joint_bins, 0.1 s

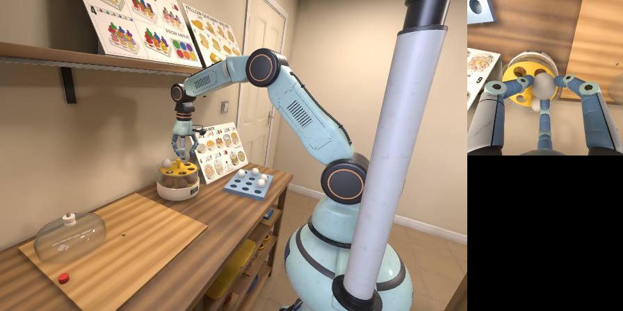R joints 3 36 72 0 67 -68, 597 -33 222, 0 -1 -100, 43 90 -1, 36, tips 0 -29 147, 22 12 146, -22 12 146. Torso joints 317. Base. Camera 21 619 540, 43 -83 -34, -87 -49 8

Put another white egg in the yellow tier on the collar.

127 142 107 128 135 129 39 128 129 127 127 127 127 129 127 127 128 128 128 128
